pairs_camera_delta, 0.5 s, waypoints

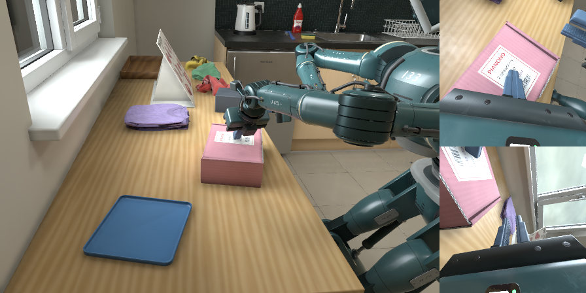R 104 -127 1094, -99 8 14, -13 -90 -42, 14. L 51 -35 993, -21 43 88, 95 -11 28, 0. Base. Camera 488, 4 -90 -43

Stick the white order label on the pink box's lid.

R: position x=+0 y=+1 z=+0 rotation rx=+0.0 ry=+0.1 rz=+0.0 | L: position x=+37 y=+0 z=-4 rotation rx=-0.3 ry=+0.2 rz=-0.3
